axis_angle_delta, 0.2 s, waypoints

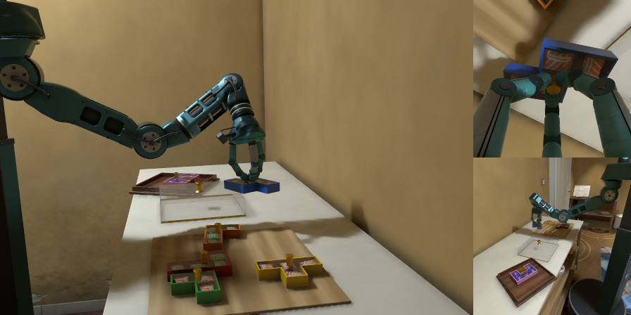R 576 252 943, 8 4 -100, -57 82 -2, 7, tips 0 -10 152, 12 7 152, -11 6 152. Base. Camera 923 -906 1214, -31 93 -18, 95 31 -3

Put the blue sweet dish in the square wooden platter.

position: -4.7 4.8 0.2; rotation: -0.08 0.06 0.99 13.9; gripper: 0.0; thumb: 0.0 1.2 -0.6; index: -1.5 -0.9 -0.9; middle: 1.5 -0.8 -0.9
base: 0.0 0.0 0.0
